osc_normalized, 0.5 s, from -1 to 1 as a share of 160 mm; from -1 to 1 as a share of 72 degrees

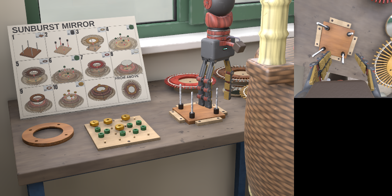R 418 96 62, 0 0 -100, 40 -92 0, 82. Camera -647 569 474, 92 -23 -33, -25 -97 -3

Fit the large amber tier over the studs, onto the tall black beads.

[0.068, -0.254, 0.367, -0.001, -0.001, -0.047, -0.56]
